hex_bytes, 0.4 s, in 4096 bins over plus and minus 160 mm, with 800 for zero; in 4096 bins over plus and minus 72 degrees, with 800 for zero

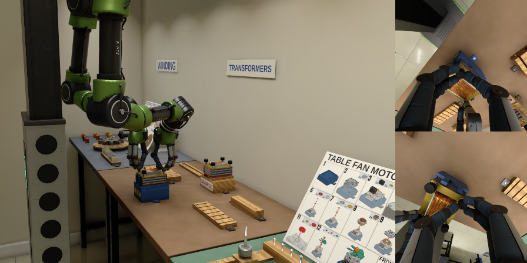R -125 390 1437, -2 100 -5, 89 -1 -46, 7, tips 0 -13 145, 12 13 146, -12 11 146. L -222 391 1460, 4 100 -4, 44 2 90, 8, tips 0 14 145, 12 -11 146, -12 -11 146. Base. Camera 1340, 0 17 98, 100 -2 0

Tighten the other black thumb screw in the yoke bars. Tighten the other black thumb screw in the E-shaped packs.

80E80B7FA83E7FAD05FFF8007EC81380081B81280081D8117ED7F77FC84381AD05FFF8008078018008007FA8007F77F9800800800
